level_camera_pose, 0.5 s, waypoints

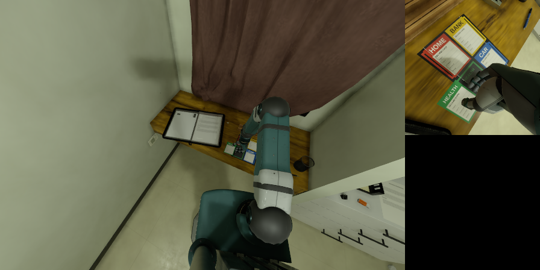R 251 901 509, -53 80 28, 71 60 -38, 29, tips 15 25 125, 22 69 125, 4 69 126. Base. Camera 1734, 0 82 57, 100 0 0
R563725377447580528571560462029t500500500i500500500m500500500 B500500500

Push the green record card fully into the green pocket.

R566725376448580530570560461029i500499500
